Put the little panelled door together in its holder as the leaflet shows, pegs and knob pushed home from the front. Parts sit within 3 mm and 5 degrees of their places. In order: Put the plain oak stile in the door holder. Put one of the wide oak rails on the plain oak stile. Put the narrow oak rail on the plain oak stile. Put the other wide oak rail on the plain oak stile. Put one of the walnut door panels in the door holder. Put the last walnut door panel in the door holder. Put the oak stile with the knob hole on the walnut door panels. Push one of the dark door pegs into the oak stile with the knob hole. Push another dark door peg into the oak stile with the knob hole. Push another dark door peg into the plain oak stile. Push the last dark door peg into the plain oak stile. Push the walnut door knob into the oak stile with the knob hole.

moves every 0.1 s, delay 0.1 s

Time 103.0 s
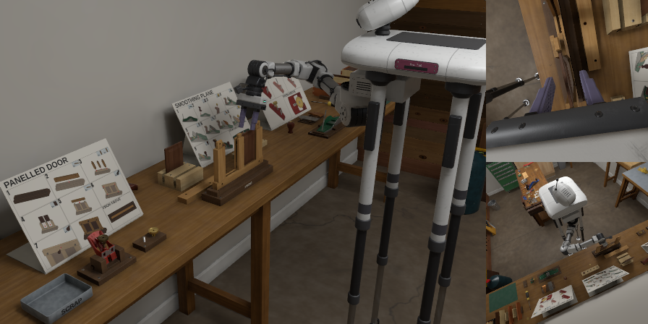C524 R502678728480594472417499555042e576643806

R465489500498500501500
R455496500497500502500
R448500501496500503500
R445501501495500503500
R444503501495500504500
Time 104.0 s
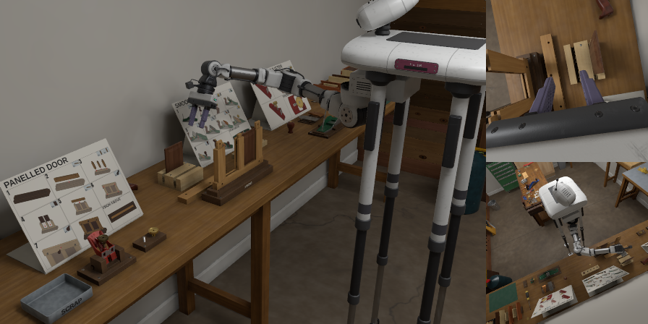C524 R448680727473587458416501555042e544651787

R455512501497500503500
R464510501498500502500
R473507500499500502500
R484505501
R493502501500501501500
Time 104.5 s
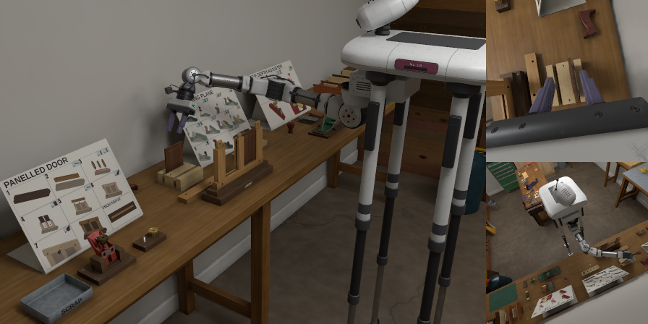C524 R430684726471584454416500554042e533654774

hold
hold
R500509500
R499519499
R499526499
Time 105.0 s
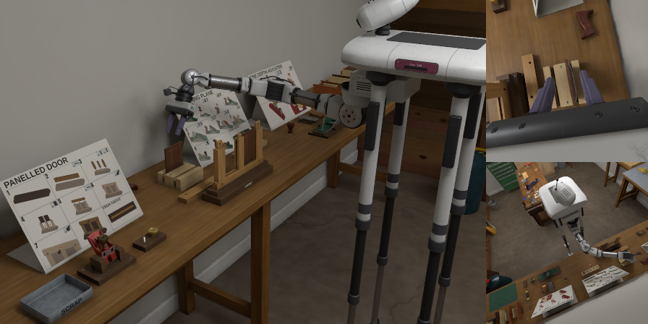C524 R430688726470584455416500555042e533656775

R499526499
R499523499
R500519499
R500518500
R500517500
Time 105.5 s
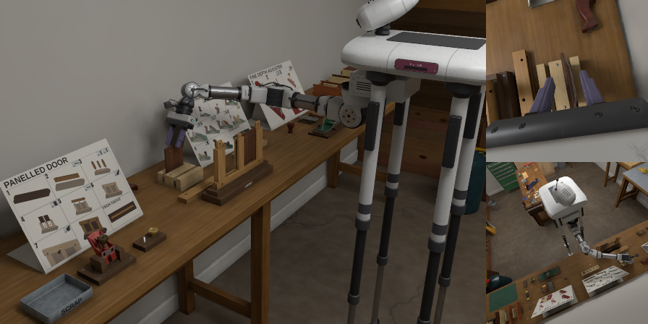C524 R429700726470584454416500555042e534662776

R500516500
R500514500
R500508500
hold
hold
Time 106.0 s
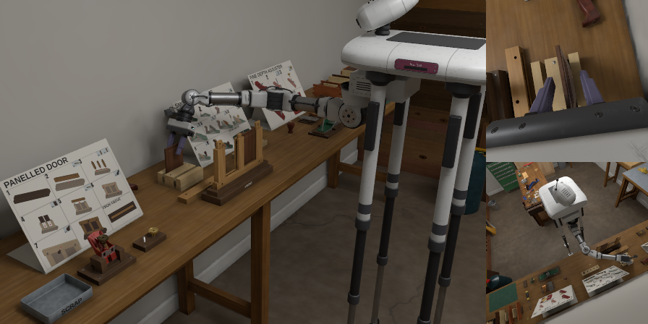C524 R429706726470584454416500555042e534665776

R500500500500500500460
R500500500500500500460
R500500500500500500460
hold
R500500500500500500473
hold
R500498500
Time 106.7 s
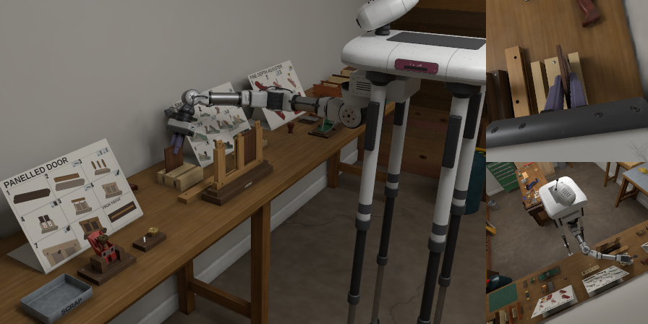C524 R429706726470584454416500555011e534665776

R500489500
R500477500
R503468499
R507463497
R515462495
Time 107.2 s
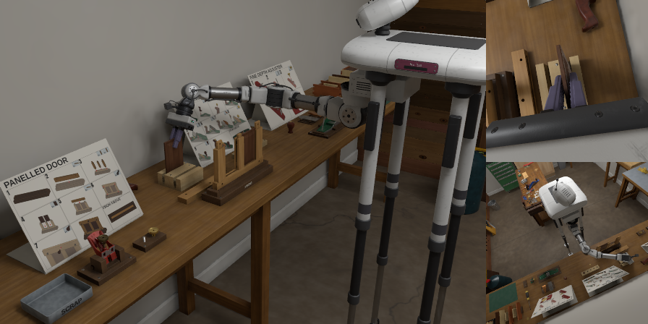C524 R430696726470584455416500555011e535659776

R523462493
R529460490
R533458488
R535458487
R536458488
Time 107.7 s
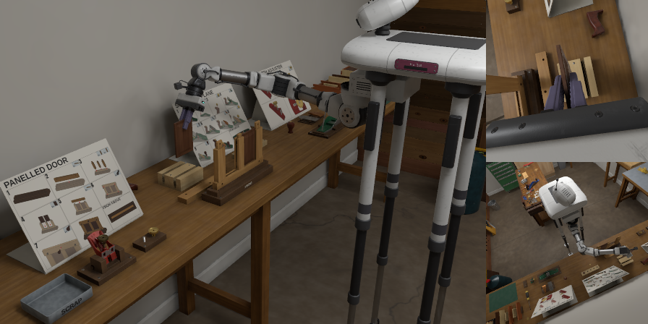C524 R445674721469584455417499555011e543648785

R536457488
R535458488
R532462488
R527468490
R520475493
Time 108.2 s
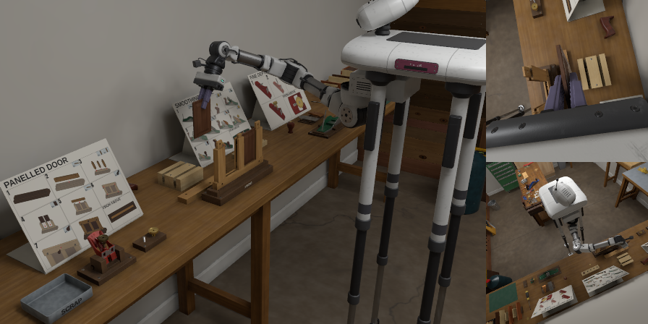C524 R463652715469584455417499555011e551636789

R514482495
R507491497
hold
R500500500
hold
